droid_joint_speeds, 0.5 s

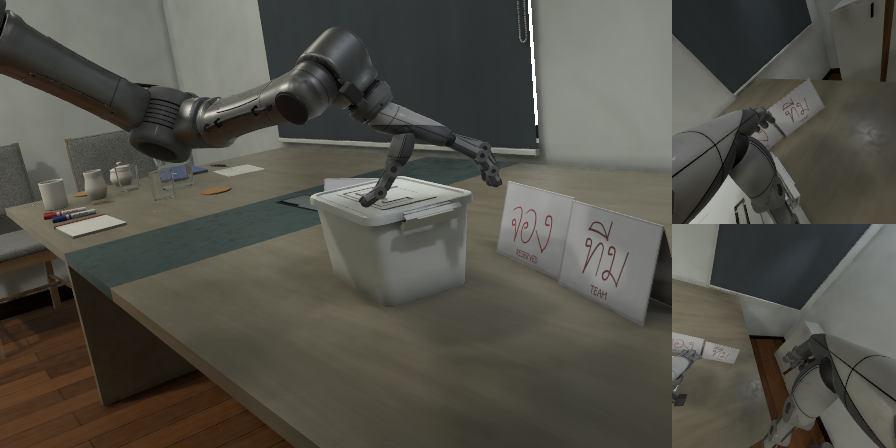R joints 113 24 -70 61 -103 87 -118, 667 129 565, 0 0 -100, 100 0 0, 104, tips 9 -10 133, 25 112 135, 7 113 135, -11 113 131. L joints 32 44 -31 95 26 -74 57, 716 355 161, 1 -7 -100, -95 -31 1, 104, tips 6 39 115, 25 -141 113, 7 -142 113, -11 -142 109. Torso joints 788. Camera 768 -524 373, -21 95 -25, 97 18 -14

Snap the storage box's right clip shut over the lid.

[0.00, 0.00, 0.00, 0.00, 0.00, 0.00, 0.00, 0.00, 0.000, 0.000, 0.000, 0.000, 0.000, 0.000, 0.000, 0.000, 0.000, 0.000, 0.000, 0.000, 0.03, 0.29, 0.01, 0.04, 0.74, 0.29, -0.95, 0.00, 0.003, -0.033, 0.022, 0.000, 0.028, 0.023, 0.000, 0.028, 0.023, 0.000, 0.030, 0.025, 0.000]
